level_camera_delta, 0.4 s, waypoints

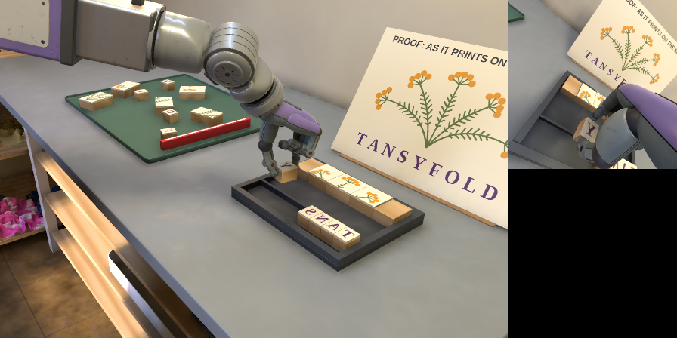R 61 361 710, 0 100 0, 85 0 52, 10, tips 15 24 122, 16 66 123, 7 32 70, -8 28 65, -17 31 57. Base. Camera 443, 1 46 89, 100 -2 0

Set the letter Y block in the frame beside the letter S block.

R516512459500487500490t501511497i501489498m500500500r500500499l501500501 B500500500
